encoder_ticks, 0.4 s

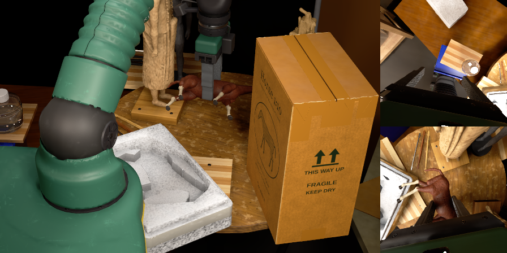R joints 34 44 -2 83 2 52 -98, 483 -495 133, 1 -1 -100, 88 -48 1, 49. L joints -7 25 5 92 -3 63 13, 509 103 254, 0 0 -100, 0 -100 0, 110. Torso joints 777. Base. Camera -692 -215 893, 80 -16 -58, -19 -98 1
2430,2551,2021,2995,2073,2636,936,49,1963,2332,2109,3095,2019,2766,2201,110,777,0,0,2048

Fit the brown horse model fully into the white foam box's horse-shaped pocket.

2345,2415,1986,3235,2098,2544,1132,39,1962,2332,2109,3096,2019,2765,2203,110,777,0,0,2048
